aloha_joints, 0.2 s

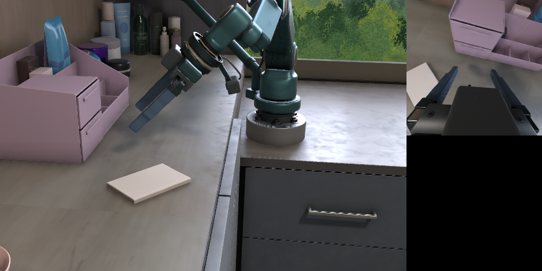R joints -36 47 60 -47 70 87, 445 88 69, 51 -48 -71, -62 -78 8, 80. Camera 889 829 369, -58 -73 -37, -79 62 1
[-0.621, 0.812, 1.052, -0.818, 1.224, 1.525, 1.00]

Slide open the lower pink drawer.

[-0.594, 0.997, 0.946, -1.008, 1.195, 1.744, 1.00]
